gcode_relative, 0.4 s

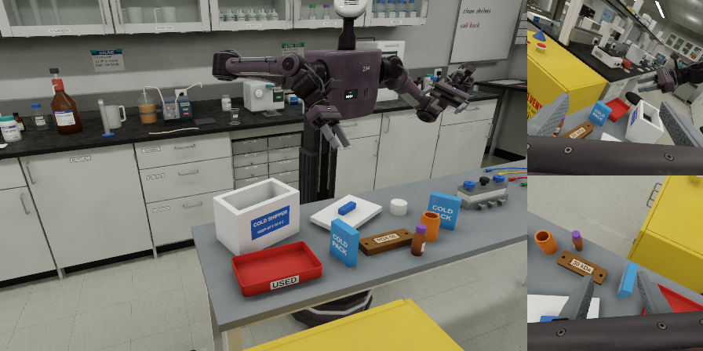R 466 -351 326, 69 12 -71, 35 -92 19, 53. L 468 58 401, 35 -93 -7, -86 -35 38, 110. Base. Camera 1179 -957 629, -82 41 -40, 46 89 -3

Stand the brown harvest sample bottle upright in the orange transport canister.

T1 G91 G1 X57.4 Y47.4 Z-65.5 A4.3 B-0.4 C9.1 S52.7
